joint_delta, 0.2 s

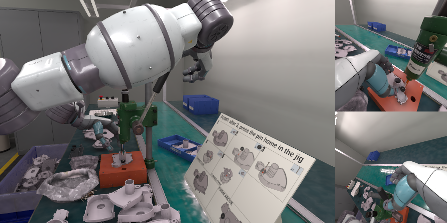R joints 133 29 -60 34 119 -93 28, 945 -225 1201, -45 79 -42, 88 31 -36, 72, tips 22 12 153, 30 104 155, 6 105 155. L joints 110 31 -80 123 27 -105 144, 744 -17 883, 50 -39 -78, -61 -79 0, 52, tips 21 -21 153, 34 -94 155, 9 -94 155. Torso joints 283. Base. Camera 724 -904 1231, 26 94 -23, 96 -27 1

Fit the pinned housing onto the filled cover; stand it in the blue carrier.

R500499500497500499499501t500500500i500500500m500500500 L499497500497499495503501t500499501i500500501m500500500 B500500500
